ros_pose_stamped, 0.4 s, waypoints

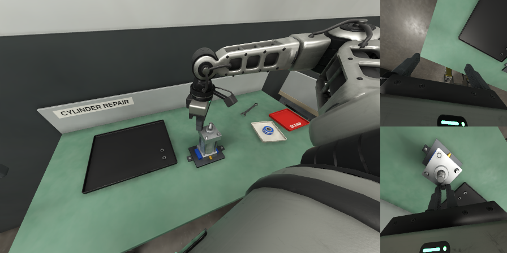R 362 -251 158, 0 0 -100, -64 77 0, 13. L 395 257 253, 0 0 -100, 0 -100 0, 110. Base. Head -33 45. Camera 108 -44 478, 59 -39 -71, -54 -84 0
right_pose: {position: {x: 0.3623, y: -0.2508, z: 0.1584}, orientation: {x: 0.339, y: -0.941, z: 0.000, w: 0.000}}
right_gripper: {position: 0.0133}
left_pose: {position: {x: 0.3949, y: 0.2568, z: 0.2527}, orientation: {x: -1.000, y: 0.000, z: 0.000, w: 0.000}}
left_gripper: {position: 0.1100}
base: {forward: 0.0000, left: 0.0000, turn_left: 0.000}
head: {pan: -0.575, tilt: 0.784}

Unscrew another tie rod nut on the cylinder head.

right_pose: {position: {x: 0.3582, y: -0.2492, z: 0.1585}, orientation: {x: 0.707, y: -0.707, z: 0.000, w: 0.000}}
right_gripper: {position: 0.0000}
head: {pan: -0.573, tilt: 0.784}
